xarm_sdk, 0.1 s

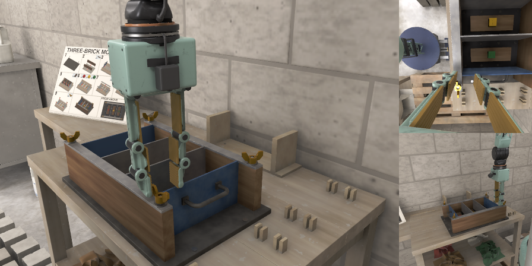R 524 -170 152, 0 -2 -100, 96 -27 0, 48. Base. Camera 164 -610 448, 68 65 -35, 69 -73 -2
arm.set_servo_cartesian([523.5, -170.4, 152.5, 179.8, 0.9, 74.6])
arm.set_gripper_position(232)
base.move(0.0, 0.0, 0.0)

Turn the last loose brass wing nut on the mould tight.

arm.set_servo_cartesian([552.6, -177.2, 151.5, 180.0, -0.1, 78.1])
arm.set_gripper_position(231)
